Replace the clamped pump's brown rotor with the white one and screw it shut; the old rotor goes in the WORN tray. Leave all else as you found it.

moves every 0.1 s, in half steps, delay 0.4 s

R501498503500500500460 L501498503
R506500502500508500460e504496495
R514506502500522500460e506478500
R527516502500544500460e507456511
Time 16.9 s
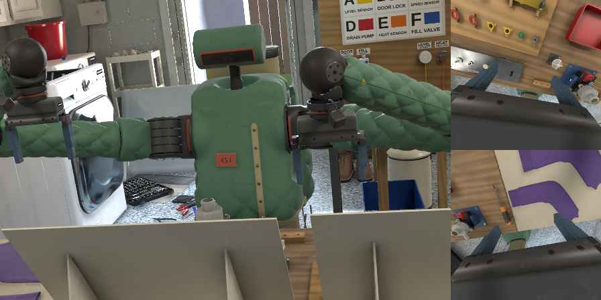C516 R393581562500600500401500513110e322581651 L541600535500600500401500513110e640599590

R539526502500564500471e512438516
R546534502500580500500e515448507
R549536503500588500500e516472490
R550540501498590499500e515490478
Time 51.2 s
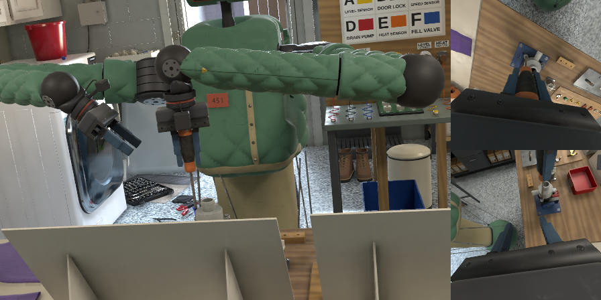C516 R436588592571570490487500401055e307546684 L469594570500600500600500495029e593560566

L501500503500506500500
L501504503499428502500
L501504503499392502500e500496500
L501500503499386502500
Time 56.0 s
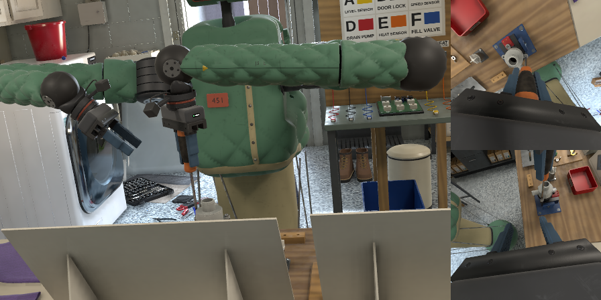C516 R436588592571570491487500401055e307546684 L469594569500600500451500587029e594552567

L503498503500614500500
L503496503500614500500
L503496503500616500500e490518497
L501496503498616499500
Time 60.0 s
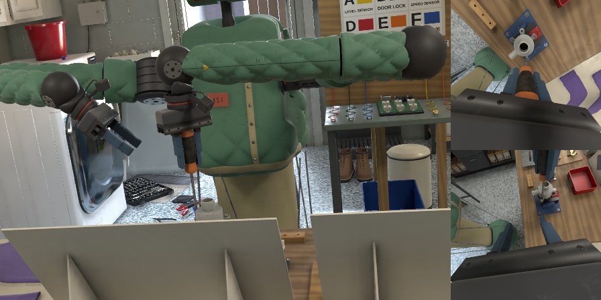C516 R436588592571570490487500401055e307546684 L469595570500600500423500436029e595545568

L501496503500616500500
L502496501500616500500e494528494
L502498501500614500500
L501496503500616500500e491520495
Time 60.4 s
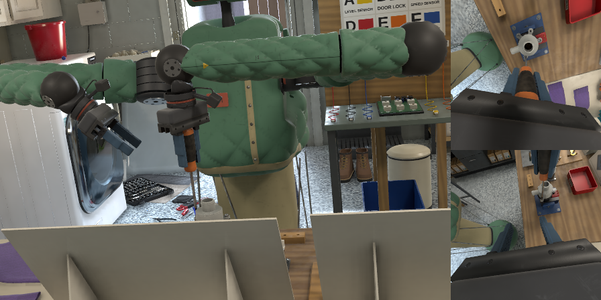C516 R436588592571570490487500401055e307546684 L469594570500600500426500433029e595545568

L501498503501614498500
L502498501498614499500
L501498503500614500500e491522495
L501496503500614500500
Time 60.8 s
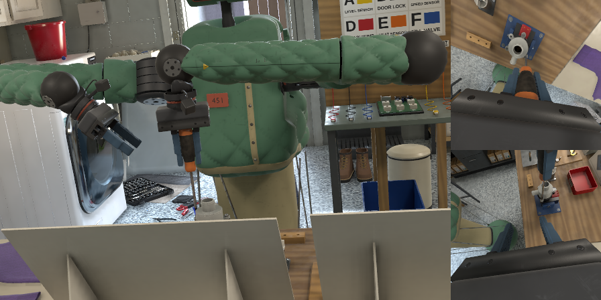C516 R436588591571570491487500401055e307546684 L469594569500600499400500508029e595549568

L501496503500614500500
L501498503498612499500e493522496
L501496503498614499500
L503496503500616500500
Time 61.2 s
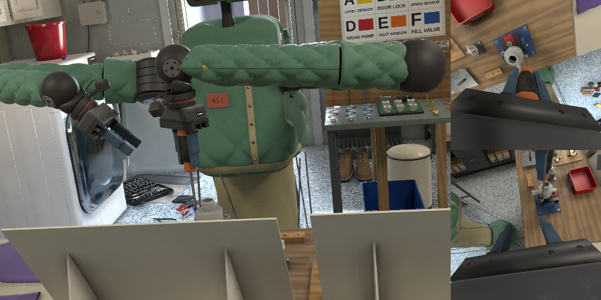C516 R436588592571570490487500401055e307546684 L469594569500600500437500577029e594553567

L503498503500614500500e490520497
L503498503500614500500
L501496503498612499500
L501496503500614500500e490514497
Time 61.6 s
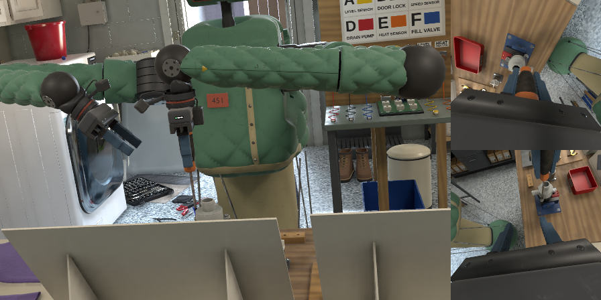C516 R436588592571570491487500401055e307546684 L469594570500600499513501599029e594556567

L503498503500614500500
L503498503500614500500
L503498503498614499500
L504496501498614499500e492512498
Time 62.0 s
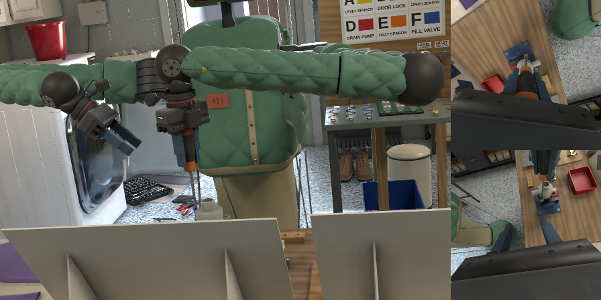C516 R436588592571570490487500401055e307547684 L469594570500600500581500559029e593560566

L504496501500614500500
L503496503500614500500
L503500503500610500500
L503500503500576500500e498502499
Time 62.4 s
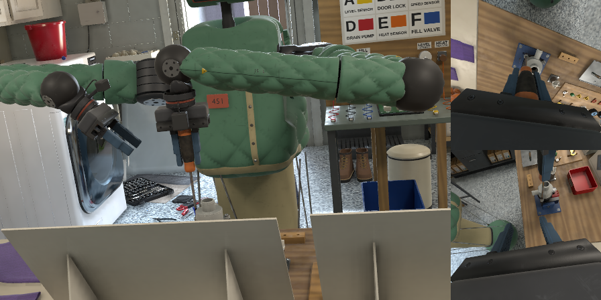C516 R436588592571570490487500401055e307547684 L469594570500600500599500483029e592562566

L504504501500534500500e502488501
hold
hold
L501502503500500500500
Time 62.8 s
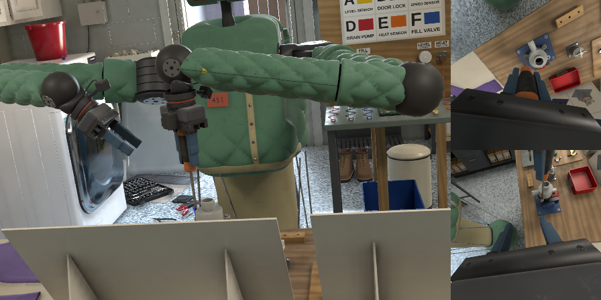C516 R436588592571570491487500401055e307546684 L469594570500600499556500417029e592565566

hold
L501502503500496500500
L501502503500462500500
L501502503499420502500e498498499
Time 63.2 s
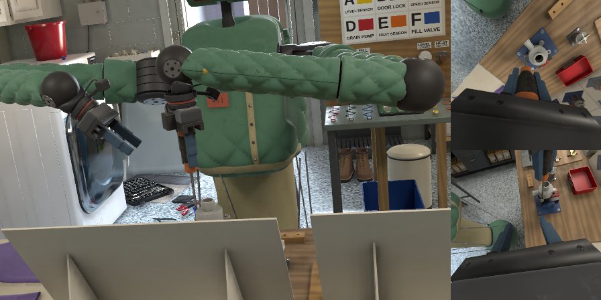C516 R436588592571570490487500401055e307546684 L469595570500600499543500410029e593562566

L501502503499392502500
L502500501499384502500e500492500
L502500501500384500500
L502500501500386500500e500488500
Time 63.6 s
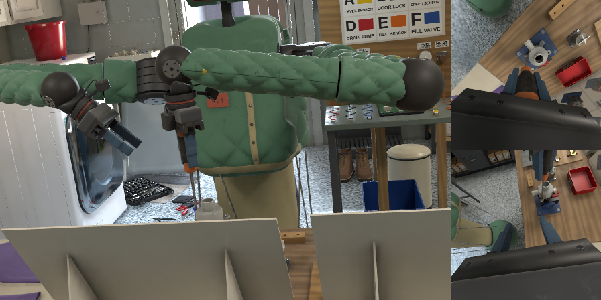C516 R436588592571570491487500401055e307546684 L469595570500600499550499413029e593562566

L501500503500386500500
L501500503499384502500
L502500501500386500500
L502500501500384500500e498490499
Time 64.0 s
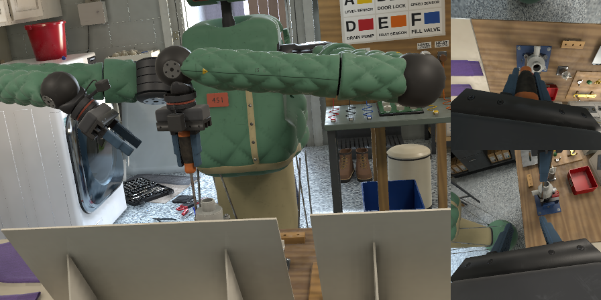C516 R436588592571570491487500401055e307546684 L469595570500600500596500474029e593560566

L502500501500384500500
L501500503499386502500
L502500501499386502500e497486501
L502500501500388500500
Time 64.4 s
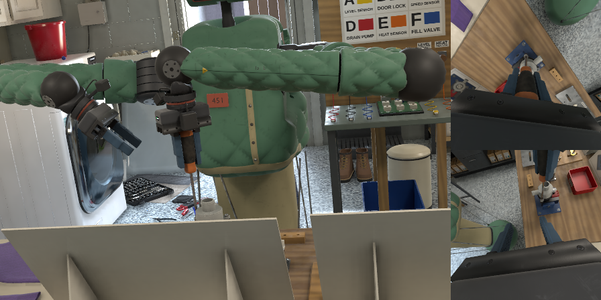C516 R436588592571570490487500401055e307546684 L469595570500600500586500551029e594557566

L504500501500384500500
L503500503500386500500
L504500501499386502500e497488501
L504500501500388500500
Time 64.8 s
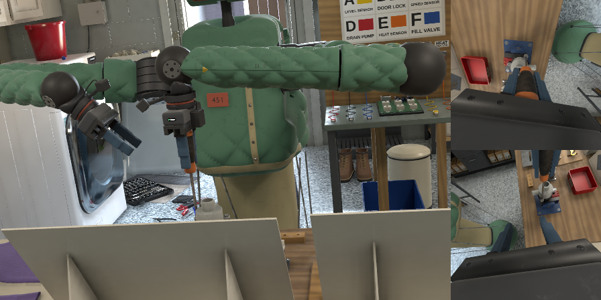C516 R436588592571570491487500401055e307546684 L469595570500600500522500598029e594553567

L503500503500384500500
L503500503500386500500e496486501
L503500503500388500500
L503500503500386500500
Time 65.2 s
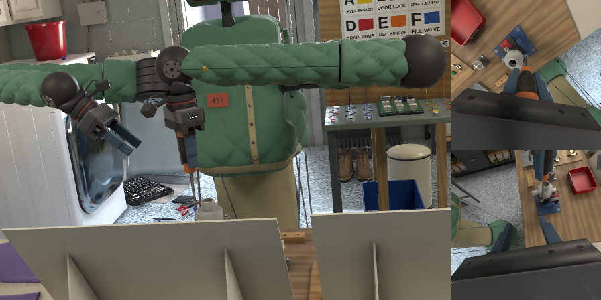C516 R436588592571570490487500401055e307546684 L469595569500600500445500583029e595550568

L503500503500386500500e496486501
L503500503500388500500
L503500503500384500500e493480502
L501500503500386500500
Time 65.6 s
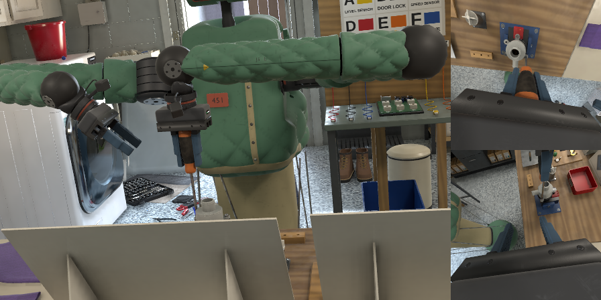C516 R436588592571570490487500401055e307546684 L469595569500600500401500517029e595546568

L501500503500404500500
L501500503500448500500
hold
hold
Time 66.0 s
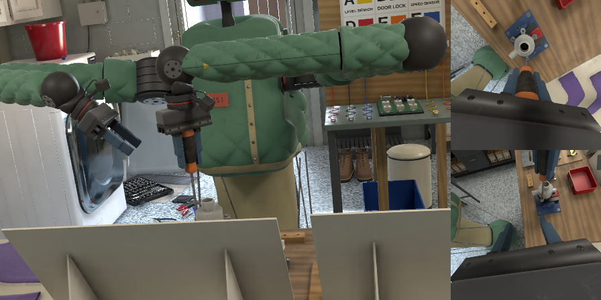C516 R436588592571570491487500401055e307546684 L469595570500600500419500441029e596541569

L503492503
L501484503499510502500
L499482502499546502500e490504497
L496486499498586499500e485514493
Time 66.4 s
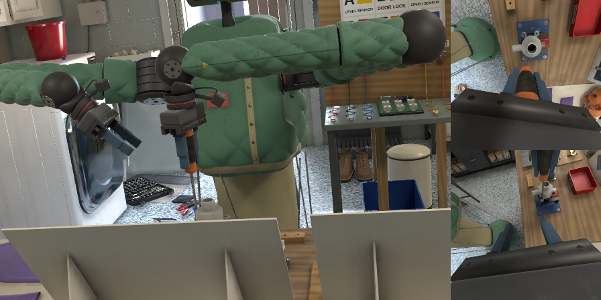C516 R436588592571570491487500401055e307546684 L469595570500600500453500412029e595539570

L494490494498610499500e482524490
L490494486500614500500e476530488
L490494480500614500500e478528489
L493496477500610500500e480530490
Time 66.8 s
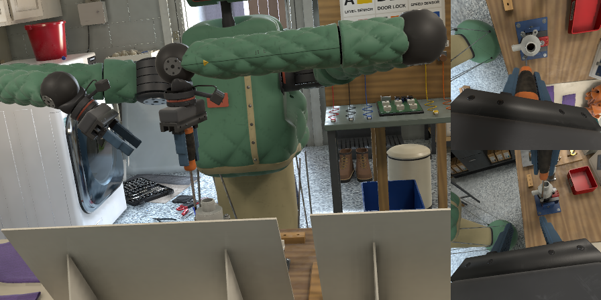C516 R436588592571570491487500401055e307546684 L469593570499600500442500418029e596538570

L496496473500610500500e484530491
L501496469498608499500e490528493
L506498468498610499500e494528494
L512498468498610499500e499528496
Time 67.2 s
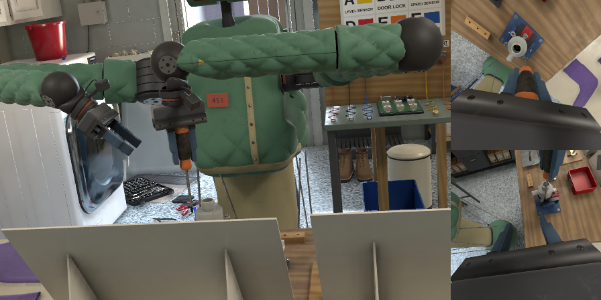C516 R436588592571570490487500401055e307546684 L467592567500600500401500483029e593542568

L517498472500610500500e505528497
L522498476500608500500e509526499
L525500481500610500500e513526500
L525500487498610499500e508520501
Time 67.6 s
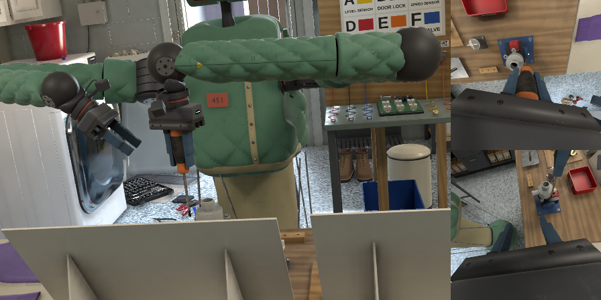C516 R436588592571570490487500401055e307546684 L466592560500600500418500557029e592547567

R503498503 L525500493498612499500e510522501
L521500498498614499500e508522501
L518500502500614500500e506524500
L513502504501616498500e501522498
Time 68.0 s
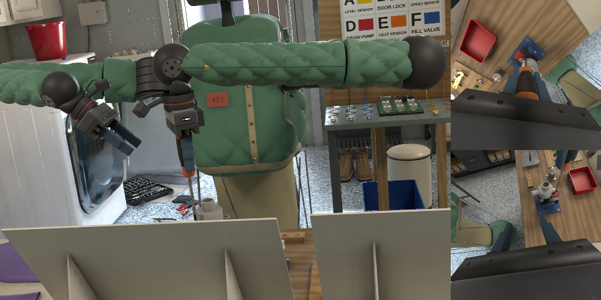C516 R436588591571570490487500401055e307546684 L470592555499600500481500598029e595551567

L507500504500614500500e497522497
L503502503498616499500e495520496
L501504503498612499500
L503506503500616500500e489518496
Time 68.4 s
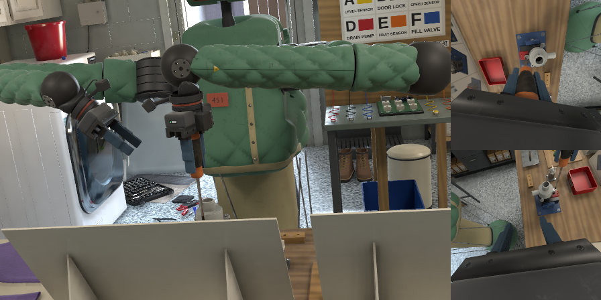C516 R436588592571570490487500401055e307546684 L474593554500600500557501582029e599555568

L503504503500614500500
L503504503500614500500
L503504503500614500500e490516497
Re503494490 L503502503500616500500
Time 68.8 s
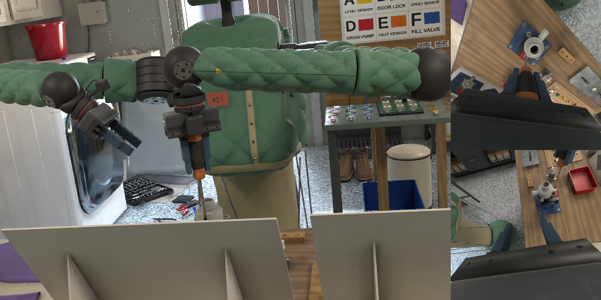C516 R436588592571570491487500401055e307546684 L475594554500600499599500515029e599558568

L504500501500590500500
L502500501500506500500
L501500503500428500500
L501500503500390500500
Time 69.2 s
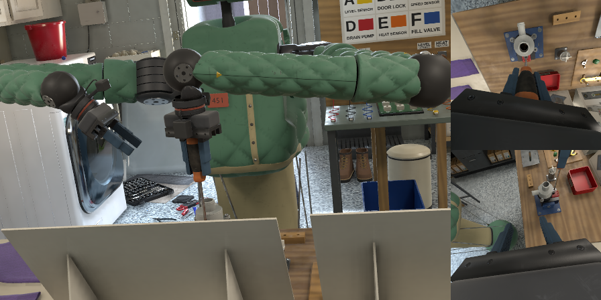C516 R436588592571570490487500401055e307546684 L475595554500600499580500439029e599561568

L501500503500386500500e494498498
L502500501499382502500
L502498501499384502500e496496499
L502498501499384502500
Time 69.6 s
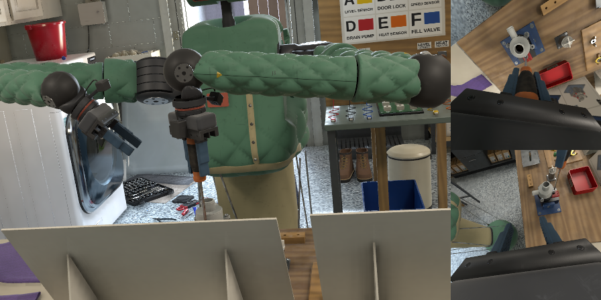C516 R436588592571570490487500401055e307545684 L475595554500600500570500429029e599561568

L502498501500382500500e496492499
L502498501500386500500
L502498501500386500500
L502498501500388500500e496494499
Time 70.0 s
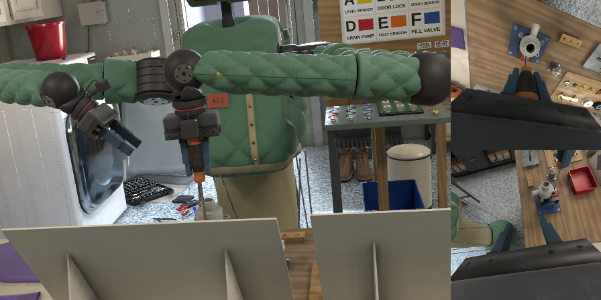C516 R436588592571570490487500401055e307546684 L475596554500600500600500501029e599560568

L504498501499386502500
L504498501499384502500e494490500
L504498501500384500500
L502498501500384500500
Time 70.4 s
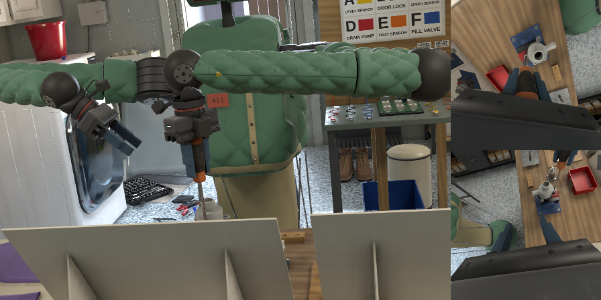C516 R436588592571570490487500401055e307546684 L475596554500600500568500573029e599558568

L501498503500386500500e494490498
L503498503500386500500
L503498503499386502500
L504498501499388502500e498496499
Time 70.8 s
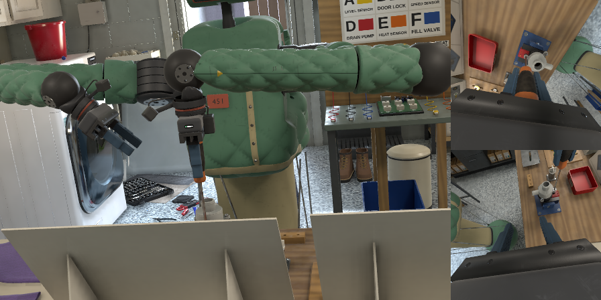C516 R436588592571570491487500401055e307546685 L475596554500600500494500600029e600555569

L504498501500386500500
L503498503500388500500e492488499
L503498503500384500500
L503498503500386500500e494488500
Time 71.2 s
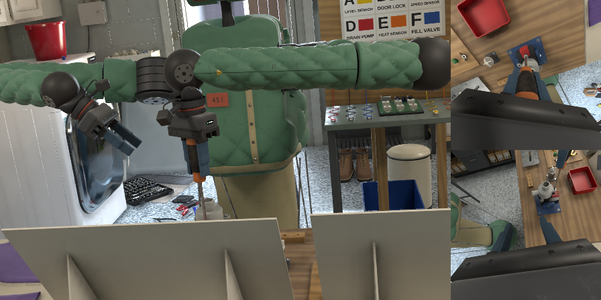C516 R436588592571570491487500401055e307545684 L475596554500600500417500556029e600552569

L503498503500386500500
L503494503500386500500
L503492503500392500500e494484500
L503490503500460500500
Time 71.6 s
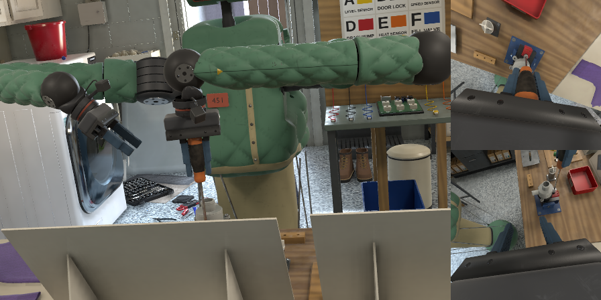C516 R436588592571570491487500401055e307546684 L475596554500600500401500489029e600549569

L503492503500544500500
L502494501500598500500
L502496501500612500500e494524494
L502498501500614500500
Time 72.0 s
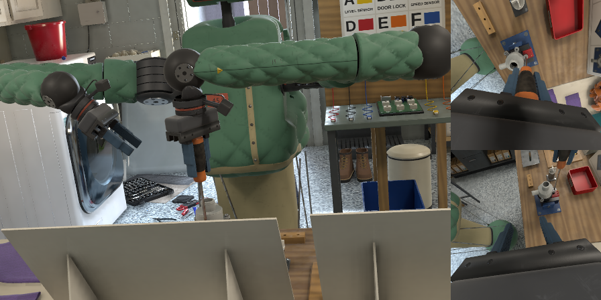C516 R436588592571570491487500401055e307546684 L475595554500600500438500421029e600546570

L502496501500614500500e491514495
L502496501500612500500
L501496503498614499500
L501498503498616499500e487522494
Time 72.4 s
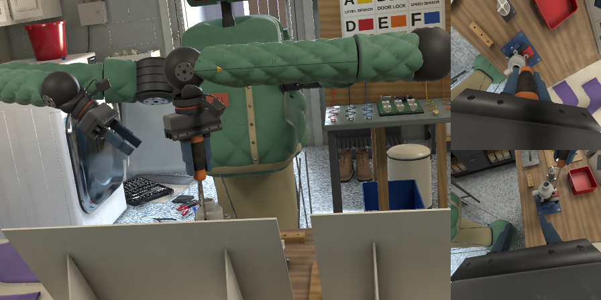C516 R436588592571570490487500401055e307546684 L475595554500600500408500460029e600548569

L501498503500616500500
L501496503500612500500
L501498503500614500500e491518495
L501498503500616500500
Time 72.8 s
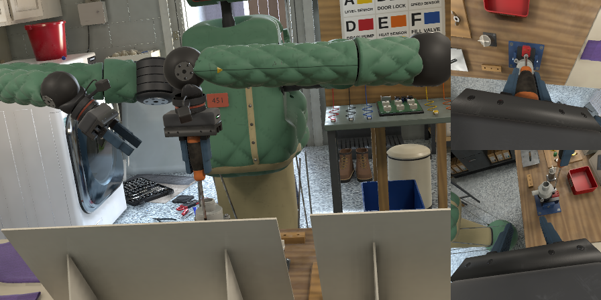C516 R436588592571570490487500401055e307546685 L475595554500600500408500539029e600551569

L501496503500616500500
L501496503498612499500e493518496
L501496503498614499500
L501498503500614500500e489510496
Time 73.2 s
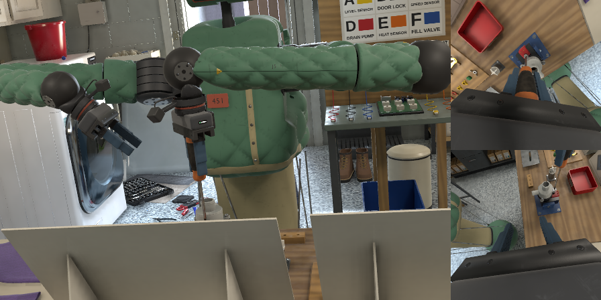C516 R436588592571570490487500401055e307546684 L475595554500600500464500593029e600554569

L503498503500616500500
L503496503500614500500
L503496503500616500500e493518496
L503498503500614500500
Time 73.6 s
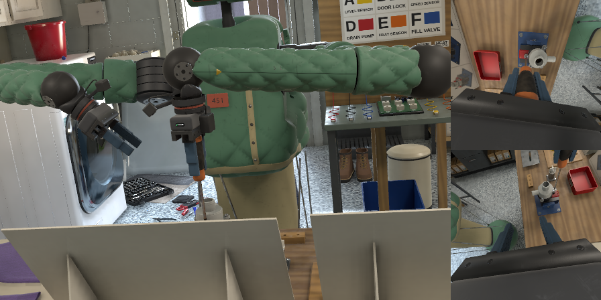C516 R436588592571570490487500401055e307546684 L475595554500600499542501591029e599556568

L503496503498614499500
L503498503498612499500e490512497
L501496503500616500500
L501496503500614500500
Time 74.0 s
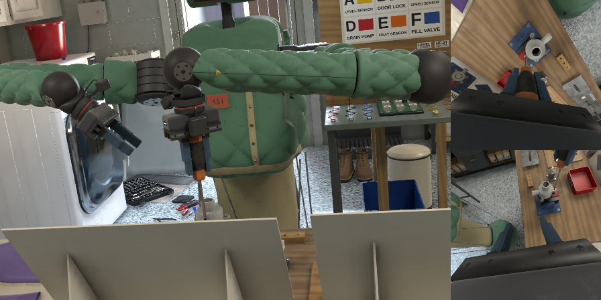C516 R436588592571570491487500401055e307546684 L475595554500600500595500531029e599559568

L503498503500614500500e490512497
L504498501500592500500
L504502501500552500500
L503504503
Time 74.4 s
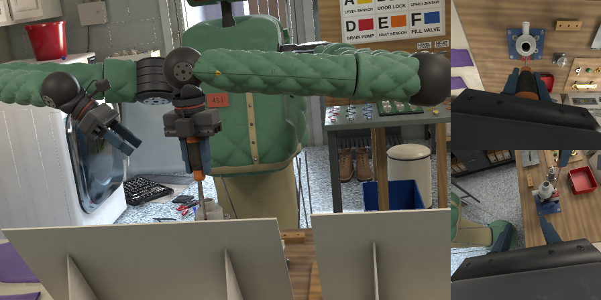C516 R436588592571570491487500401055e307546685 L475595554500600499588500452029e598560568

L503502503500502500500
hold
hold
L501500503500454500500
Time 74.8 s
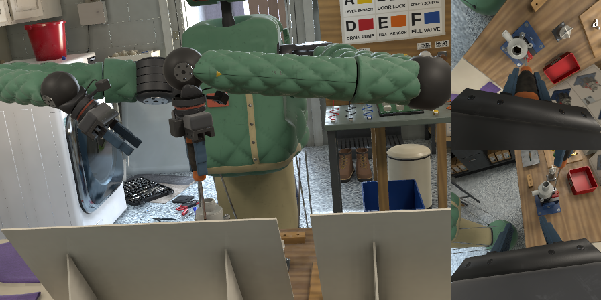C516 R436588592571570490487500401055e307545684 L475595554500600500544500410029e598562568

L501500503500410500500
L501500503500388500500e494496498
L502500501499386502500
L502498501499386502500
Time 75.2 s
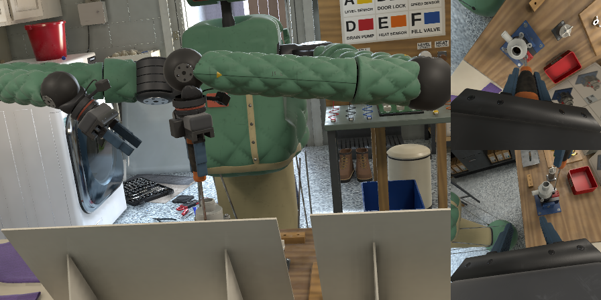C516 R436588592571570490487500401055e307545684 L475595554500600499544500410029e599562568

L502498501500386500500e494494498
L502498501500386500500
L502498501500384500500
L501498503500386500500e494496498
